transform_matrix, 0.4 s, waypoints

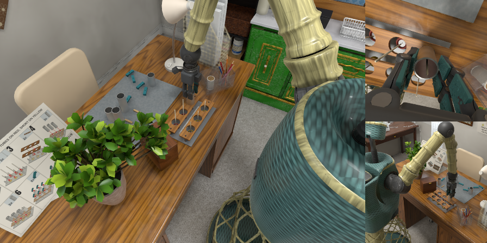R 530 -411 125, 0 0 -100, -21 -98 0, 38. Base. Camera 296 335 942, 21 -56 -80, -95 -32 -3
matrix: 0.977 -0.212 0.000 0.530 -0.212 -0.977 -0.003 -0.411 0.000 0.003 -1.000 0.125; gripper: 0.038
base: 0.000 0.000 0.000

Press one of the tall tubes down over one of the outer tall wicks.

matrix: 0.977 -0.212 0.001 0.530 -0.212 -0.977 -0.003 -0.411 0.001 0.003 -1.000 0.119; gripper: 0.000
